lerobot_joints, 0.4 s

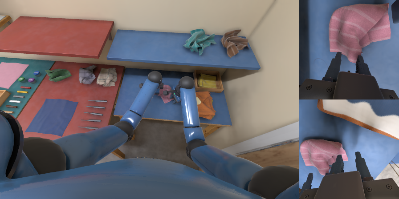R joints -10 16 95 7 -101 75, 547 -102 856, 13 15 -98, -87 -45 -19, 31. L joints -22 25 79 -4 -85 -67, 618 14 853, 32 -6 -94, -95 -3 -32, 37. Torso joints 674. Base. Camera 98 7 1584, 51 6 -86, 11 -99 0
{"right_j1.pos": -10.4, "right_j2.pos": 15.7, "right_j3.pos": 94.8, "right_j4.pos": 7.1, "right_j5.pos": -101.2, "right_j6.pos": 74.9, "right_grip.pos": 33, "left_j1.pos": -22.1, "left_j2.pos": 24.7, "left_j3.pos": 79.3, "left_j4.pos": -4.0, "left_j5.pos": -85.2, "left_j6.pos": -66.9, "left_grip.pos": 40, "t1.pos": 673.6, "forward.pos": 0.0, "left.pos": 0.0, "turn_left.pos": 0.0}

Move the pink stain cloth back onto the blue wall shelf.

{"right_j1.pos": -10.4, "right_j2.pos": 15.7, "right_j3.pos": 94.9, "right_j4.pos": 7.1, "right_j5.pos": -101.2, "right_j6.pos": 74.9, "right_grip.pos": 33, "left_j1.pos": -21.0, "left_j2.pos": 30.3, "left_j3.pos": 69.2, "left_j4.pos": -1.4, "left_j5.pos": -87.8, "left_j6.pos": -67.0, "left_grip.pos": 40, "t1.pos": 673.6, "forward.pos": -0.1, "left.pos": 0.0, "turn_left.pos": 0.0}
